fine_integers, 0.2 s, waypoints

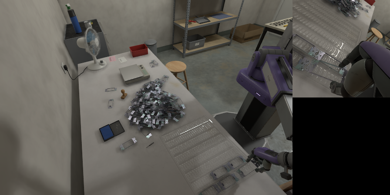R 459 457 59, 16 3 -99, 20 -98 1, 16, tips 15 21 122, 15 70 123, 7 33 78, -8 29 70, -17 31 62. Base. Camera 964 644 819, -12 -73 -68, -97 24 -9
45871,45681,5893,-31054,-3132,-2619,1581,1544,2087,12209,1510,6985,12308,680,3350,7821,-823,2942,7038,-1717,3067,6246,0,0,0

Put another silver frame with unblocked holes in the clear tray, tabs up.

46082,45664,3703,-31014,-3130,-2659,11,1577,2804,12057,1573,6420,12205,679,3347,7827,-855,2932,6859,-1650,3101,6282,-6,-89,-1
